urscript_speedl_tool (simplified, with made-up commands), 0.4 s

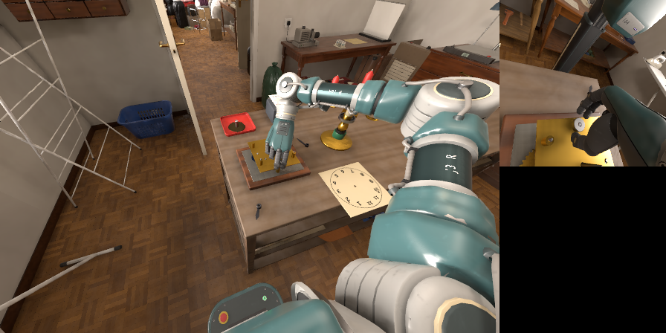R 105 423 379, -1 100 0, -28 0 -96, 32, tips 15 24 124, 24 71 125, 6 71 125, -10 40 66, -22 39 59. Base. Head -20 50. Camera 1357, 0 77 64, 100 0 0

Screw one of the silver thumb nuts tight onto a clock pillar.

speedl(in_tool([0.000, 0.001, 0.010, 0.00, 0.00, -1.89]), a=5)
rq_move(169)
set_thumb([0.000, 0.000, 0.000])
set_index([0.000, 0.000, 0.000])
set_middle([0.000, 0.000, 0.000])
set_ring([0.000, 0.000, 0.000])
set_little([0.000, 0.000, 0.000])
set_base([0.000, 0.000, 0.000])
set_head([0.00, 0.00])
